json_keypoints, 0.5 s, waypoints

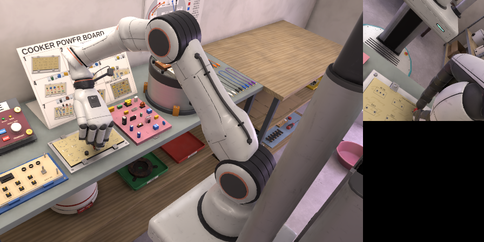R 541 120 36, 0 16 -99, -100 8 1, 0, tips 21 54 177, 23 79 178, 9 63 98, -14 58 87, -30 57 79. Base. Camera -111 488 780, 49 -60 -64, -69 -71 15
{"arm": {"points": [540.6, 100.0, 154.9, 550.9, 118.7, 36.4, 530.9, 120.3, 36.6], "thumb": [21.5, 54.3, 176.9], "index": [23.4, 79.0, 178.5], "middle": [9.3, 62.5, 97.5], "ring": [-13.9, 58.4, 86.9], "little": [-30.4, 57.0, 78.6]}, "base": [0.0, 0.0, 0.000]}

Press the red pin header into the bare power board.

{"arm": {"points": [540.6, 99.7, 150.9, 550.8, 118.5, 32.4, 530.9, 120.1, 32.6], "thumb": [22.1, 59.0, 175.7], "index": [23.7, 75.5, 176.9], "middle": [9.3, 62.5, 97.4], "ring": [-14.0, 58.6, 86.6], "little": [-29.4, 56.4, 79.3]}}
